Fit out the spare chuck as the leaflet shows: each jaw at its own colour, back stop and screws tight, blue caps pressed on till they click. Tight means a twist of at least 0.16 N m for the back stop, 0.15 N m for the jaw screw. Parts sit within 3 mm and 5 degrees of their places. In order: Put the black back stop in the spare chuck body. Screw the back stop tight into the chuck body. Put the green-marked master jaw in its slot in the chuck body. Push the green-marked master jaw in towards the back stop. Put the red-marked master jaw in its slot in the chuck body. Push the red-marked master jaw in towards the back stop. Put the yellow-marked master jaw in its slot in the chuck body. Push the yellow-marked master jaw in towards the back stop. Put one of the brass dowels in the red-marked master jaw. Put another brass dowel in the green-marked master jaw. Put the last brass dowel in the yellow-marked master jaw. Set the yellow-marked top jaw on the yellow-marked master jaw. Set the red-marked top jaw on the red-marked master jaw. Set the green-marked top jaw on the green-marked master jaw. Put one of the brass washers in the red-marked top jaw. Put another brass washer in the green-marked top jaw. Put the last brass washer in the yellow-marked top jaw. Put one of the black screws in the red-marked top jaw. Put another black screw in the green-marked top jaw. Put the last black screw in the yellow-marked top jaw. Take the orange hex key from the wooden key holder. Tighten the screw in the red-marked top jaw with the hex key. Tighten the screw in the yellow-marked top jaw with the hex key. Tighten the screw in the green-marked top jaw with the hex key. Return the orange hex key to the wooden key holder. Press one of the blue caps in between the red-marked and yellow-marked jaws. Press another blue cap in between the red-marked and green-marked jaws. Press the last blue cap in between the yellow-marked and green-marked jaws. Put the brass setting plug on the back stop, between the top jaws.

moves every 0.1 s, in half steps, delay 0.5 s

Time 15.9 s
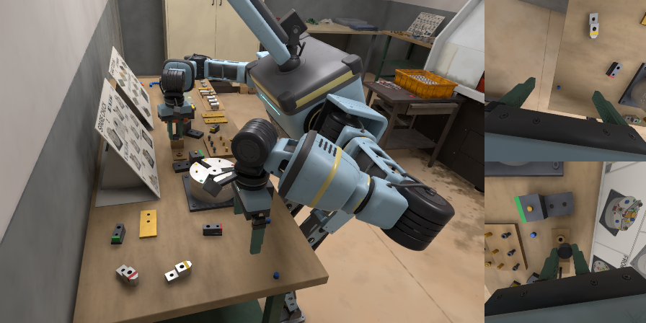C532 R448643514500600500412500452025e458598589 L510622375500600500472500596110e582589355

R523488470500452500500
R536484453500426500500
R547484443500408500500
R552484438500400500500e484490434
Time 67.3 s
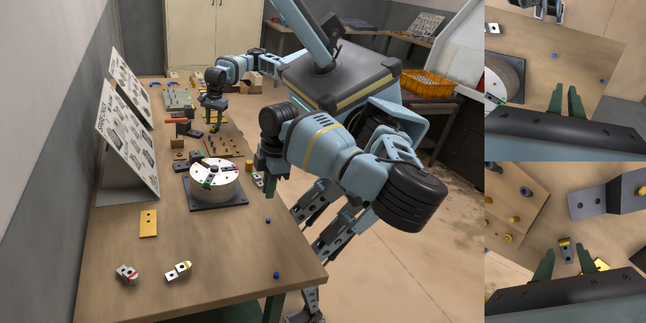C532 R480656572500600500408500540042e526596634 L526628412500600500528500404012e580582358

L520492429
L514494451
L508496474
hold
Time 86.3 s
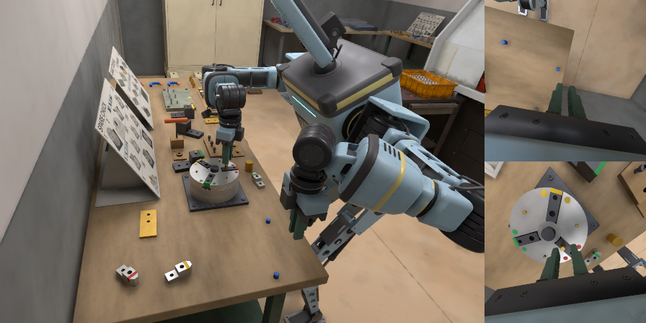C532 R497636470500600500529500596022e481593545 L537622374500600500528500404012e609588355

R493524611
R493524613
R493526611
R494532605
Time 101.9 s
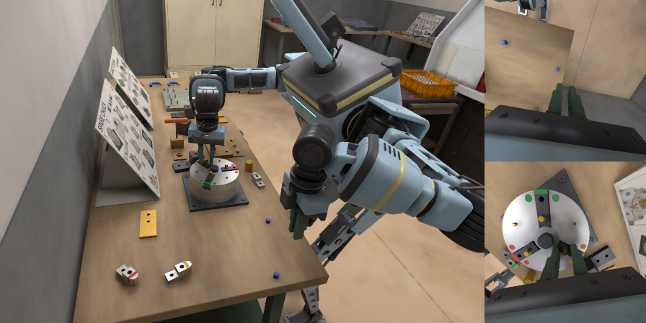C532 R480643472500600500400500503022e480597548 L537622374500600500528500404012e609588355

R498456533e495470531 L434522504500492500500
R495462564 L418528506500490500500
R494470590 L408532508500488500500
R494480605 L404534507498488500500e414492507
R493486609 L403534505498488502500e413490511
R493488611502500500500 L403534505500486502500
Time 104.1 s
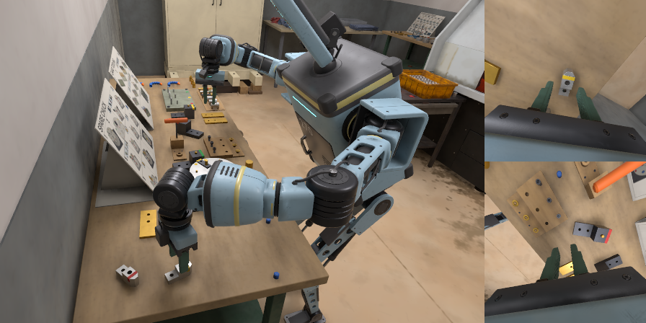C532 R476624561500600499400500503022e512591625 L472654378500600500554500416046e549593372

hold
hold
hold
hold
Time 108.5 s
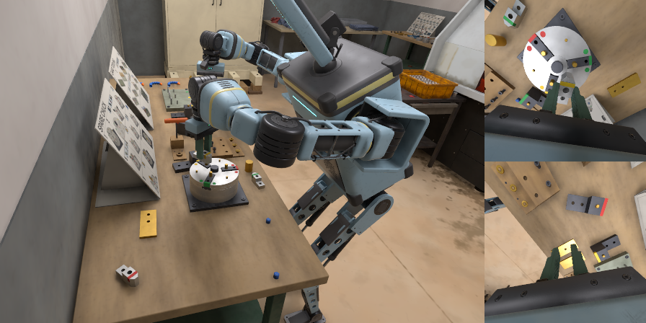C532 R475623580500600500400500503022e525590633 L479631466500600500437500422024e524581403

hold
hold
hold
hold
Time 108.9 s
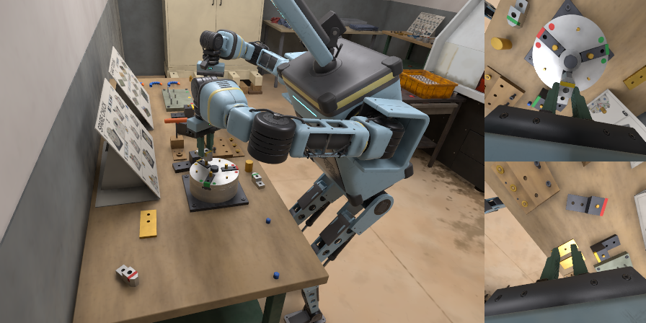C532 R475623580500600500400500503022e525590633 L479634472500600500431500428024e522583408

L502506500
L502512498500500502500
L502516498
L500516500
L500518502
L500516502
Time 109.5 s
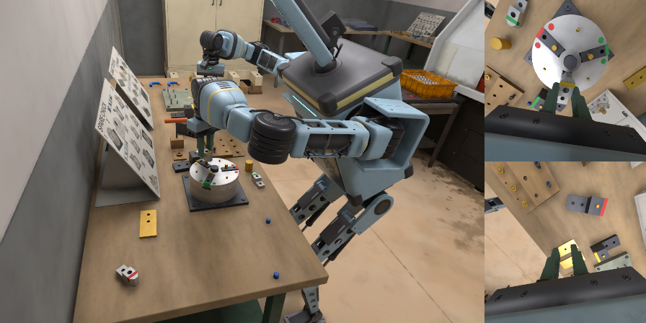C532 R475622580500600500400500503022e525590633 L479634472500600500431500428024e522583408

L500510500
hold
hold
L500500500500500500512
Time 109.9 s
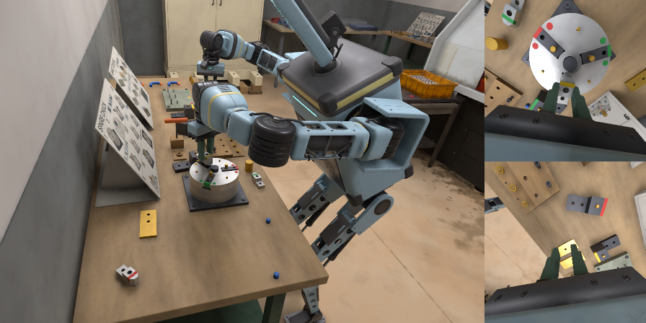C532 R475622580500600500400500503022e525590633 L479638472499600500431499428024e522584407

hold
hold
hold
hold
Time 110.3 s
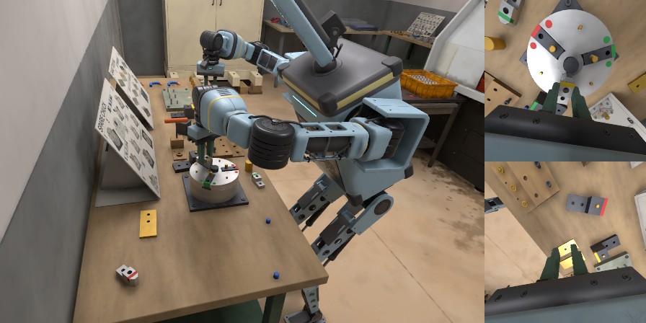C532 R475622580500600500400500503022e525590633 L479640472499600500431499428024e522586407

hold
L500480500
L500462500
L500454500
L500460500
L500474500
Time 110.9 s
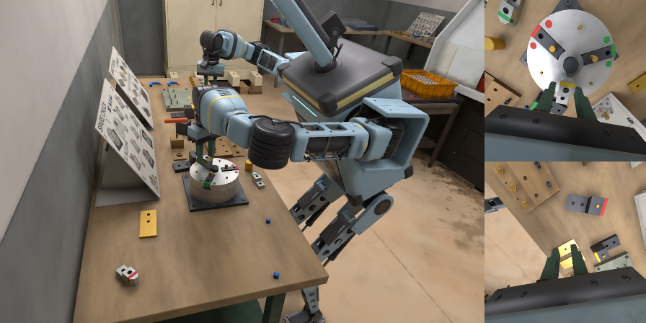C532 R475623580500600500400500503022e525590633 L479640472499600500431499428036e522586407

hold
hold
hold
L500500500 B504502500
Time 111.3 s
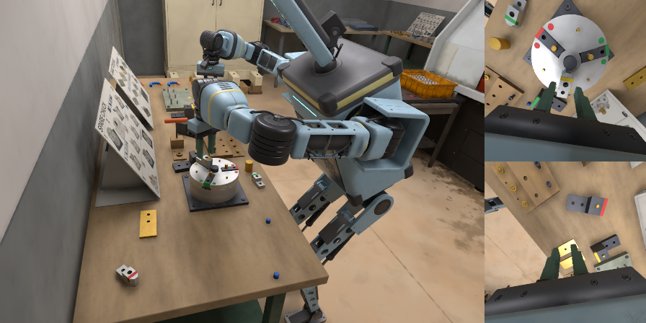C532 R475622580500600500400500503022e525590633 L479634472499600500431499428036e522582407

B516506499
B530512497
B540516496
B540516497
B531512498
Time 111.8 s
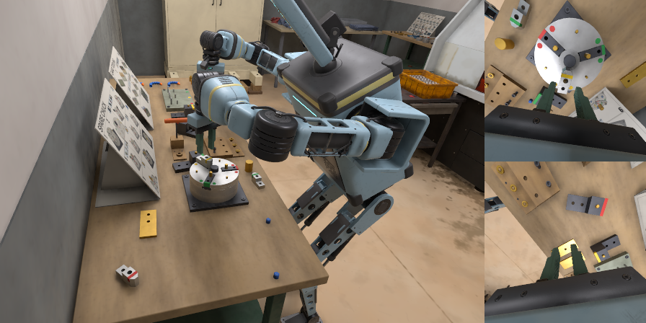C532 R475623580500600500400500503022e525590633 L479630472499600500431499428036e522581408

B515506499
hold
hold
hold
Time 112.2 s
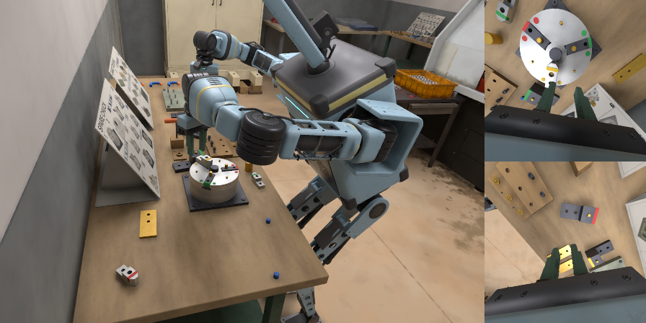C532 R469622575500600500400500503022e517590627 L472630467499600500430499428036e512581401

hold
hold
hold
hold
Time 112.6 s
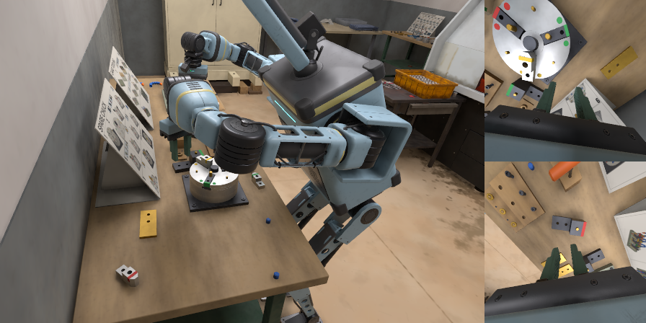C532 R459623567501600500400501504022e510590621 L462631460500600500430500429036e505581395

L496504478500500500510
L489508451500498500500
L482514422500496500500
L479516404500496500500
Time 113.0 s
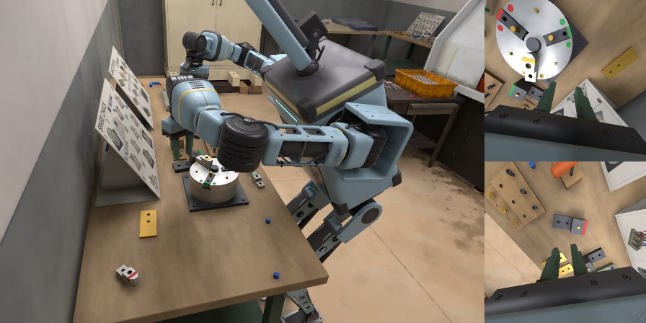C532 R460623568500600500400500504022e510590621 L463630461499600500430499429036e505581396

L477518394500496500500
L477518392500496500500
L477520392500496498500
L477520390500496498500
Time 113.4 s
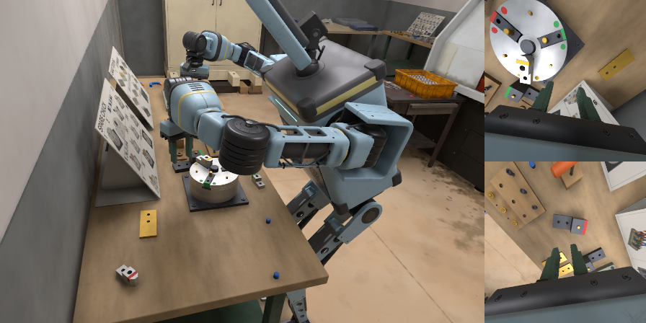C532 R460623568500600500400500504022e510590621 L462631456499600500430499428046e507581392

L477518390500496500500
L477518392500496500500
L477520392498496500500
L477520390498496500500
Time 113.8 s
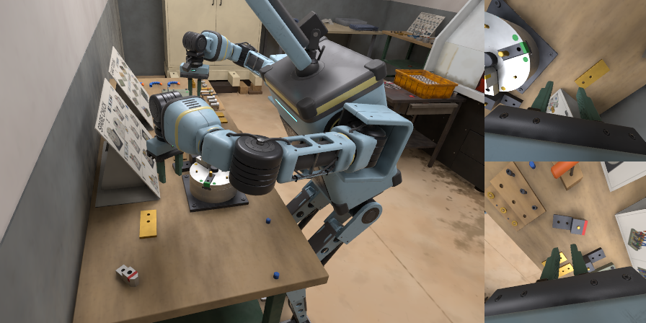C532 R460622568500600500400500504022e510590621 L457635434499600500433500426046e513585380

L477518390500494500500
L477522394
L478532400500496500500
L480544412498496500500
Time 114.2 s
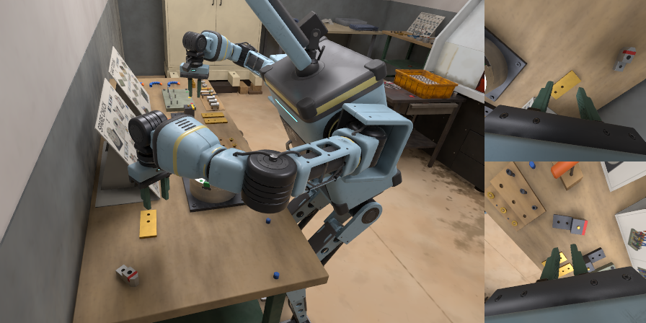C532 R460622568500600500400500504022e510590621 L452639410500600501435500424046e519588372

L486548444
L493544473
L497526492
L500510500
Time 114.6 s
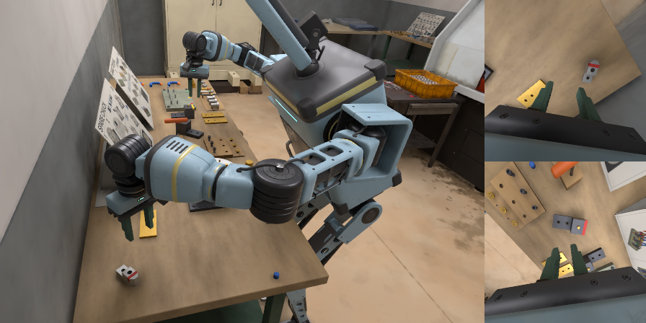C532 R460622568500600500400500504022e510590621 L447643387500600501437501422046e522590368

hold
hold
hold
hold
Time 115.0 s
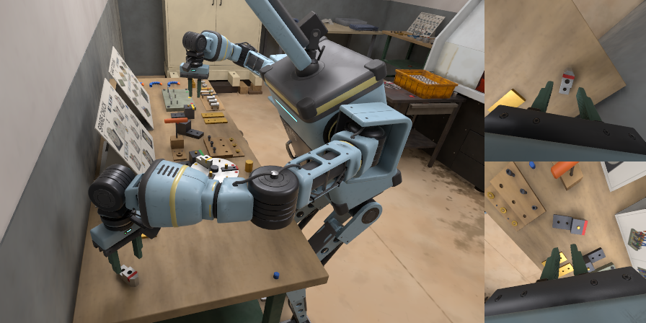C532 R460622568500600500400500504022e510590621 L444652374501600500439501421046e521595370

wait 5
L500516498500498500500
L499534496
L500538498500498500500
L500530500e498506502
hold
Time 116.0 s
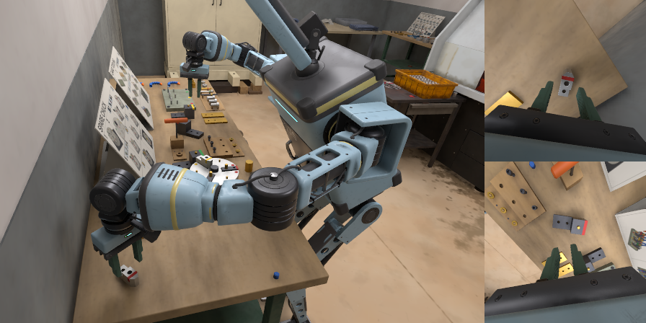C532 R460622568500600500400500504022e510590621 L444654374500600500439500421046e521595370

L500504500
hold
L500502500500500500474
hold
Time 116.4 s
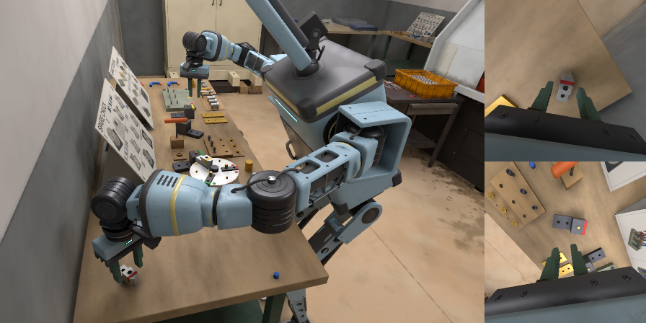C532 R460623568500600500400500504022e510590621 L444658373500600500440500420046e520598370

hold
hold
hold
L500498500500500500495
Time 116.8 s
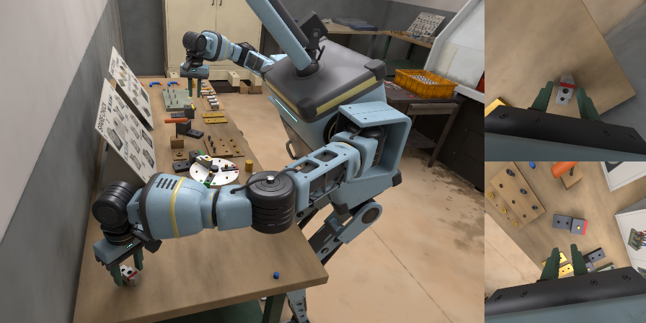C532 R460622568500600500400500504022e510590621 L443661373500600500440500420046e520598370

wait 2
L500478500
L500452502500502500500
L504424511500506500500
L512410522500514500500
L524412543500528500500
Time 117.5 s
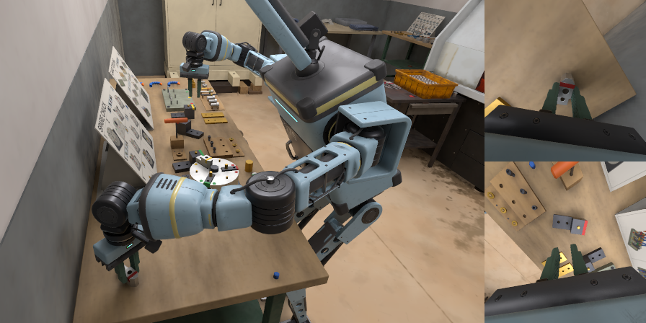C532 R460623568500600500400500504022e510590621 L443661373500600500440500420024e520598370

L537430562502542500500
L546454579502554498500
L552470588500560498500
L553480592500562500500
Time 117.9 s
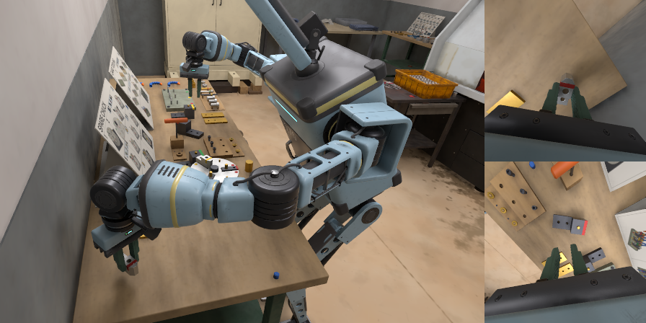C532 R460622568500600500400500504022e510590621 L444653374500600500438500421024e521594369

L553482594502562500500
L555482592502562498500
L555484594502564498500e497486505
L553484594502564500500
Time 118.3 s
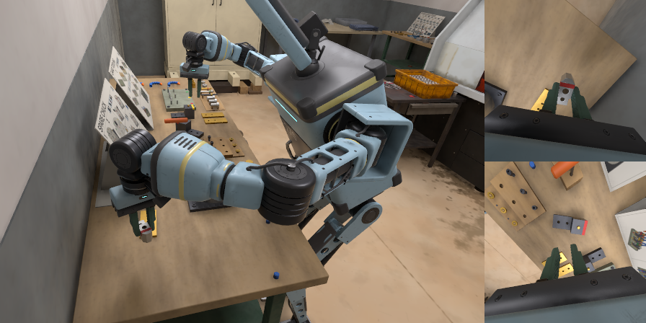C532 R460622568500600500400500504022e510590621 L452637389500600500415500447024e525587365

L553484594500564500500
L553482594500562500500
L553484594502562500500
L553484594502562500500
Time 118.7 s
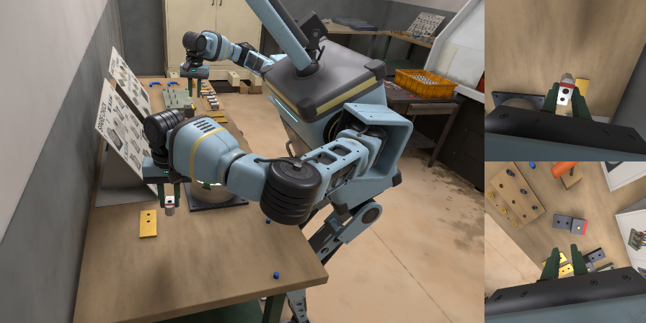C532 R460623568500600500400500504022e510590621 L464633408500600499400500490024e527585363

L553484592500562500500
L553482592500562500500
L553482592500562498500e462486551
L553486592500562498500e461486558
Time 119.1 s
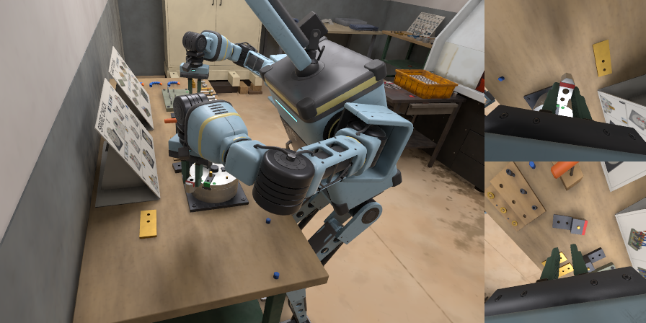C532 R460622568500600500400500504022e510590621 L476630428499600499407499537024e524583367

L550494589502560500500e464488561
L541516570502548500500
L529536548500532500500
L514540524500516500500
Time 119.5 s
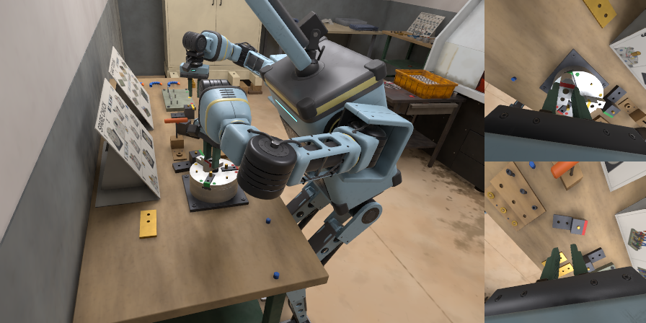C532 R460622568500600500400500504022e510590621 L487626448499600500434499575024e517581375

L503528508
L500514500502500500500
hold
hold
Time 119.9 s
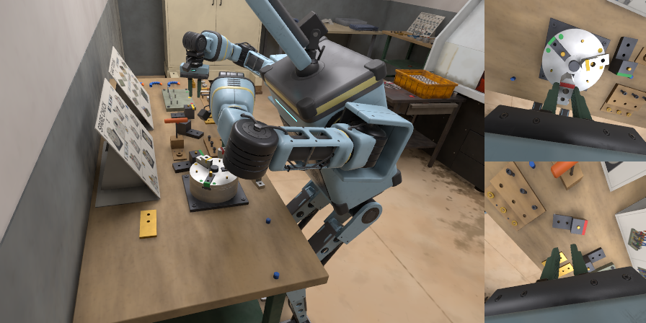C532 R460623568500600500400500504022e510590621 L497628465499600500468500595024e509579388

hold
hold
hold
hold
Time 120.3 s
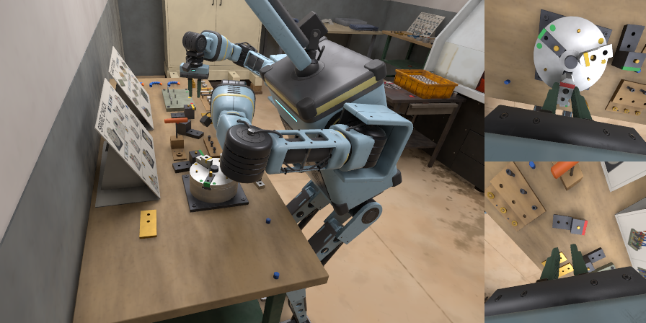C532 R460622568500600500400500504022e510590621 L498633467499600500472499596024e507583390

L498508500
L496518503
L498520502
L498518500498500500500
L500518500
L500518500
L500512500
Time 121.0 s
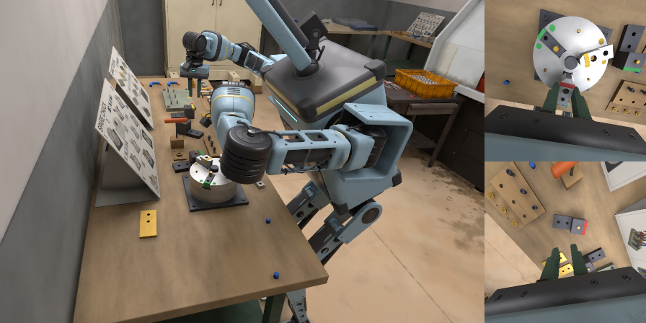C532 R460622568500600500400500504022e510590621 L498635467499600501472499596024e507584390

hold
hold
L500500500500500500512
hold
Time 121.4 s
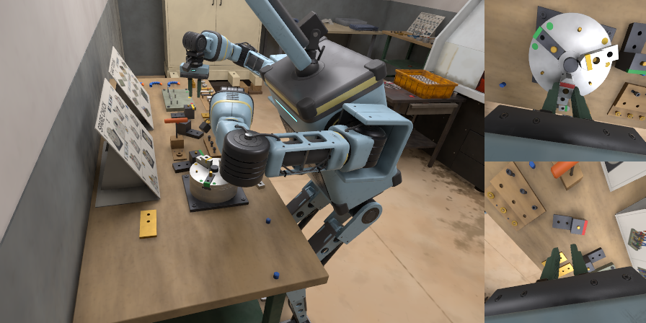C532 R460622568500600500400500504022e510590621 L498639467499600500472500596024e507586391

hold
hold
hold
hold
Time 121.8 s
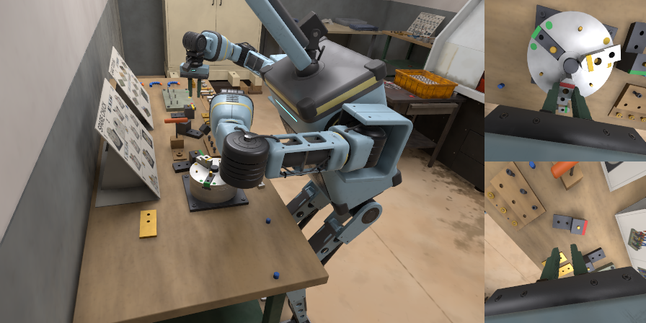C532 R460622568500600500400500504022e510590621 L498640467499600500472500596024e507587391

L500480500
L500462500
L500454500
L500460500
L500474500
hold
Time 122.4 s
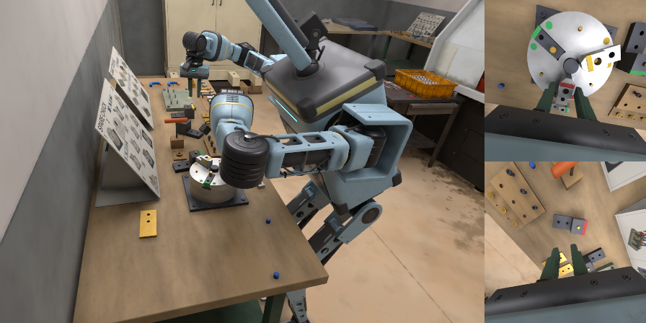C532 R460623568500600500400500504022e510590621 L498640467499600500472500596036e507587391

hold
hold
B496501500
B484503500
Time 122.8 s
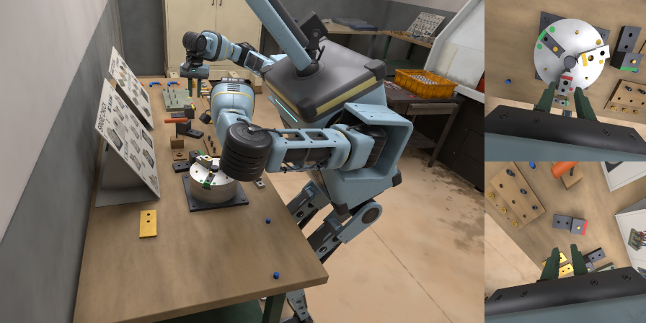C532 R460622568500600500400500504022e510590621 L498631467499600500472500596036e507583391

B469506500
B456509500
B449510500
B448510500
L498500500 B455509501
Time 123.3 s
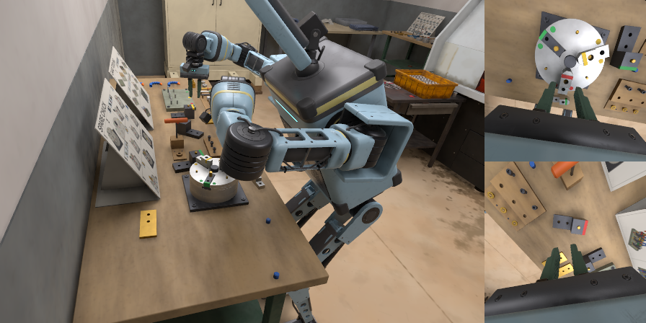C532 R460623568500600500400500504022e511590621 L498631467499600500472500596036e508582391

B468507501
B485503500
hold
hold
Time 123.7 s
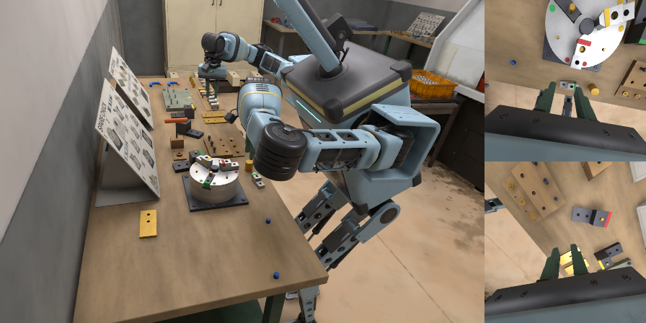C532 R478622570500600500400500504022e528590623 L516631469499600500472500596036e525582392

hold
hold
hold
hold
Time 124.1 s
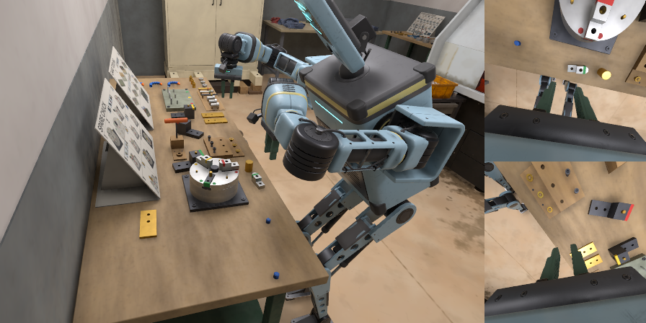C532 R493622571500600500400500504022e543590624 L531630470498600500472500596036e540582393

hold
L498510502500480500510
L497520507500458500500
L492532512500434500500
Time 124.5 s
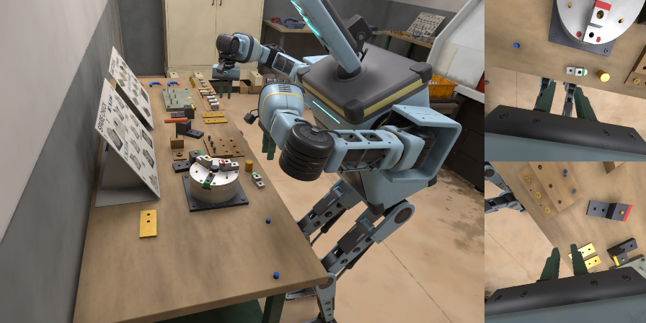C532 R492622571500600500400500504022e542590624 L530630470499600500472500596036e539582393

L491540516500416500500
L491544518500408500500
L491544518500404500500
L491546518500402500500e491514520
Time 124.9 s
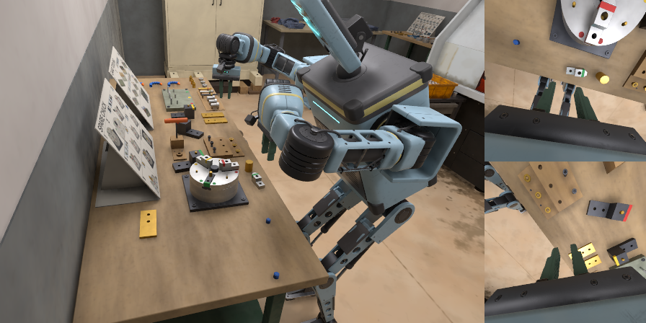C532 R492623571500600500400500504022e542590624 L530631470499600500466500594037e539582394

L491546518500402500500
L489544516500406502500
L491540516500412502500
L492532512500430500500
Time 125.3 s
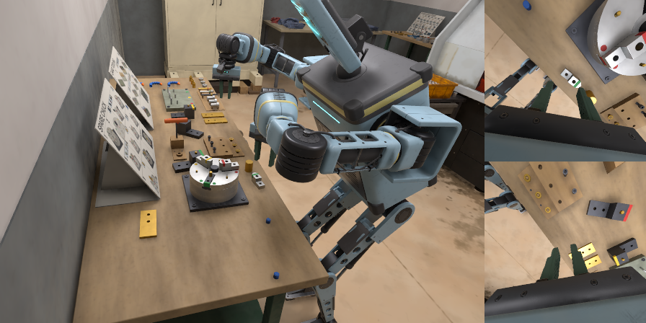C532 R492623571500600500400500504022e542590624 L528640474500600499415500553046e537586397

L495524509500450500500
L497512505500474502500
hold
hold
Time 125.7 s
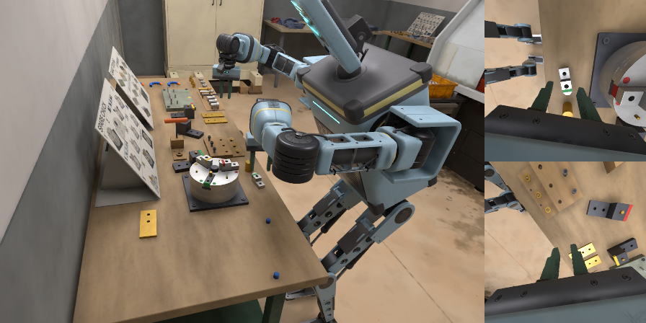C532 R492622571500600500400500504022e542591624 L525650477500600499401500485046e536590401

L500500500500500500500
hold
hold
hold
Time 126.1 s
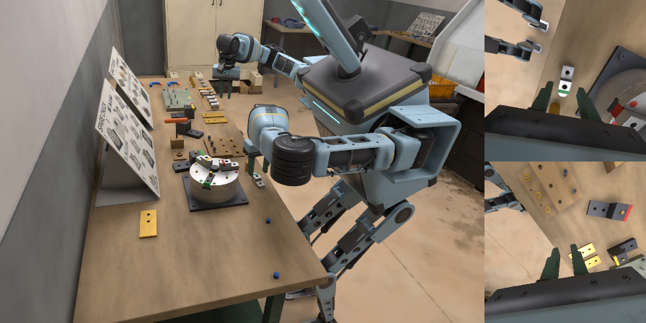C532 R492622571500600500400500504022e542591624 L524654479500600499410499455046e535593403

L502518500
L502534500500498500500
L502536500
L500526500
L500516500
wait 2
